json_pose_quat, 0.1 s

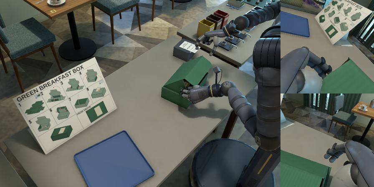R 399 -104 224, 9 48 -87, 99 1 11, 64, tips 15 7 124, 24 86 125, 7 86 126, -10 40 66, -21 39 59. L 389 125 122, 82 -26 -51, -31 -95 -2, 0, tips 17 -38 124, 23 -53 124, 6 -51 124, -10 -43 55, -22 -42 50. Base. Camera 37 1020 1071, 39 -57 -72, -82 -57 0
{"right": {"position": [0.399, -0.104, 0.224], "rotation": [0.138, -0.669, -0.699, -0.211], "gripper": 0.064, "thumb": [0.015, 0.007, 0.124], "index": [0.024, 0.086, 0.125], "middle": [0.007, 0.086, 0.126], "ring": [-0.010, 0.040, 0.066], "little": [-0.021, 0.039, 0.059]}, "left": {"position": [0.389, 0.125, 0.122], "rotation": [0.069, 0.858, -0.143, 0.488], "gripper": 0.000, "thumb": [0.017, -0.038, 0.124], "index": [0.023, -0.053, 0.124], "middle": [0.006, -0.051, 0.124], "ring": [-0.010, -0.043, 0.055], "little": [-0.022, -0.042, 0.050]}, "base": [0.000, 0.000, 0.000]}

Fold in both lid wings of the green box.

{"right": {"position": [0.400, -0.076, 0.224], "rotation": [0.136, -0.620, -0.752, -0.180]}, "left": {"position": [0.389, 0.127, 0.118], "rotation": [0.065, 0.861, -0.143, 0.484], "thumb": [0.011, -0.050, 0.119], "index": [0.022, -0.050, 0.123], "ring": [-0.011, -0.044, 0.055]}}
